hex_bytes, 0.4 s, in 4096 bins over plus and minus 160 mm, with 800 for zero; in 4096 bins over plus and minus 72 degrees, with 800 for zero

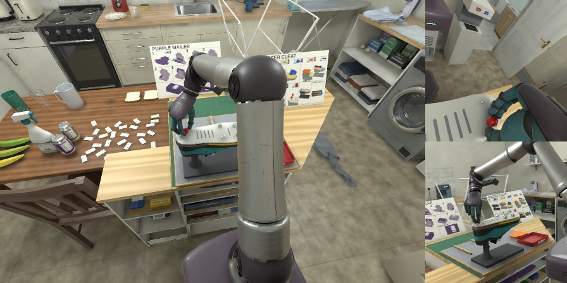R -101 523 513, 0 100 0, -67 0 -75, 19, tips 16 29 124, 25 62 126, 6 65 126, -10 43 57, -22 41 51. Base. Camera 754, 0 76 65, 100 0 0

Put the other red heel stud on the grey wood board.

8068008037FA803D27C8C8008008007F38068008007FF7F38017FD8367FD7F5829800800800
